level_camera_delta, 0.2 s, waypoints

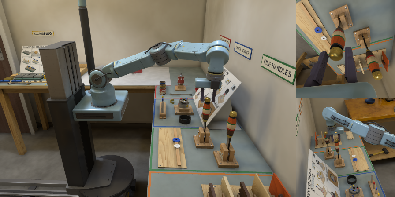R 267 359 791, -1 100 -1, 98 1 -19, 36. Base. Camera 592, -1 41 91, 100 2 0

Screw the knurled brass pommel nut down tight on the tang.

R500500507501454501500 B500500500
